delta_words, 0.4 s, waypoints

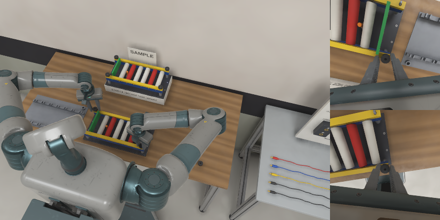R -109 1339 588, 0 100 0, 83 0 -56, 27. L -385 1340 818, 0 100 -1, -99 0 -12, 34. Base. Camera 2235, 1 86 52, 100 -1 0

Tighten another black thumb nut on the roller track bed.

R right 0 cw 58 close 27 L left 2 ccw 57 B500500500
